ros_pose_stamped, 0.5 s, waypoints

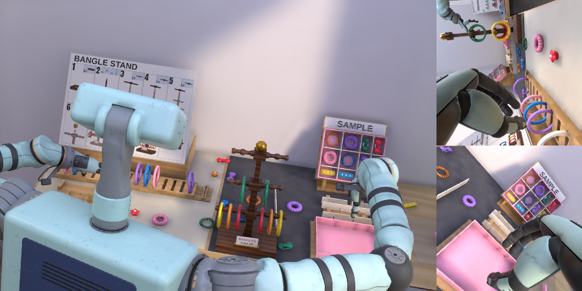R 654 -358 934, 0 0 -100, 96 28 0, 38, tips 12 14 104, 18 65 106, 3 65 105. L 551 353 846, 76 -5 -65, -9 98 -18, 12, tips 13 -27 105, 18 -52 106, 3 -51 106. Base. Camera -542 -430 1801, 79 31 -53, 41 -91 9
right_pose: {position: {x: 0.6536, y: -0.3582, z: 0.9339}, orientation: {x: 0.600, y: 0.800, z: -0.001, w: 0.001}}
right_gripper: {position: 0.0382}
right_thumb: {thumb_x: 0.0122, thumb_y: 0.0140, thumb_z: 0.1044}
right_index: {index_x: 0.0181, index_y: 0.0648, index_z: 0.1057}
right_middle: {middle_x: 0.0033, middle_y: 0.0648, middle_z: 0.1051}
left_pose: {position: {x: 0.5507, y: 0.3525, z: 0.8464}, orientation: {x: -0.079, y: 0.904, z: -0.062, w: 0.416}}
left_gripper: {position: 0.0117}
left_thumb: {thumb_x: 0.0128, thumb_y: -0.0273, thumb_z: 0.1050}
left_index: {index_x: 0.0180, index_y: -0.0518, index_z: 0.1056}
left_middle: {middle_x: 0.0032, middle_y: -0.0514, middle_z: 0.1056}
base: {forward: 0.0000, left: 0.0000, turn_left: 0.000}

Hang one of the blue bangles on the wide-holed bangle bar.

right_pose: {position: {x: 0.6536, y: -0.3580, z: 0.9341}, orientation: {x: 0.600, y: 0.800, z: -0.001, w: 0.001}}
right_gripper: {position: 0.0383}
right_thumb: {thumb_x: 0.0123, thumb_y: 0.0137, thumb_z: 0.1044}
right_index: {index_x: 0.0180, index_y: 0.0649, index_z: 0.1057}
right_middle: {middle_x: 0.0034, middle_y: 0.0649, middle_z: 0.1051}
left_pose: {position: {x: 0.5696, y: 0.4885, z: 0.8346}, orientation: {x: -0.107, y: 0.914, z: -0.009, w: 0.390}}
left_gripper: {position: 0.0120}
left_index: {index_x: 0.0172, index_y: -0.0519, index_z: 0.1056}
base: {forward: -0.0001, left: -0.0002, turn_left: 0.000}
